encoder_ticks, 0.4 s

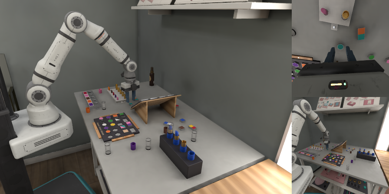R joints 18 28 109 0 43 -105, 536 -155 40, -1 0 -100, 100 -6 -1, 36. Torso joints 438. Base. Camera -196 -1058 567, 63 66 -40, 72 -69 1
2254,2372,3290,2047,2533,856,36,438,0,0,2048

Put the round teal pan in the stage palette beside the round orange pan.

2254,2376,3292,2049,2525,855,36,438,0,0,2048
